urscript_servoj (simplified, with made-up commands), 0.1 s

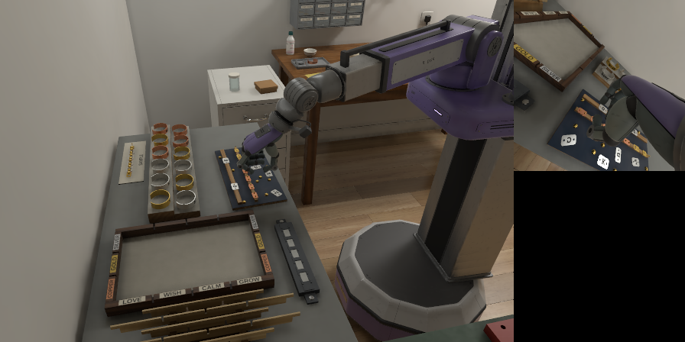R joints -20 85 97 -12 -50 20, 699 222 79, -1 0 -100, 100 8 -1, 8, tips 17 28 104, 18 67 105, 6 36 87, -9 31 78, -19 32 70. Torso joints 683. Base. Camera 824 1043 652, -12 -82 -56, -99 15 -1
servoj([-0.3500, 1.4801, 0.097, -0.2109, -0.8679, 0.3525])
rq_move(233)
set_thumb([0.017, 0.028, 0.104])
set_index([0.018, 0.067, 0.105])
set_middle([0.006, 0.036, 0.087])
set_ring([-0.009, 0.031, 0.078])
set_little([-0.019, 0.032, 0.070])
set_torso([0.683])
set_base([0.000, 0.000, 0.0000])

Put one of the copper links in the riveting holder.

servoj([-0.3503, 1.4433, 0.105, -0.2237, -0.8233, 0.3773])
rq_move(240)
set_thumb([0.017, 0.029, 0.104])
set_index([0.018, 0.066, 0.105])
set_middle([0.006, 0.037, 0.087])
set_ring([-0.009, 0.031, 0.077])
set_little([-0.018, 0.032, 0.071])
set_base([0.000, 0.000, -0.0001])
